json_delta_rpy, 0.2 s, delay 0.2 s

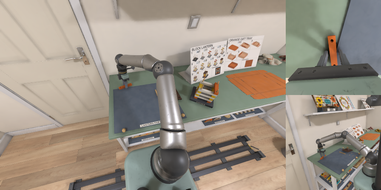R 631 147 20, -16 0 -99, -94 -31 15, 37. Base. Camera 9 133 588, 64 -15 -75, -22 -98 0

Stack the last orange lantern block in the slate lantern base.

{"arm": {"position": {"x": 0.0, "y": -0.5, "z": 0.2}, "grip": 0.00}}
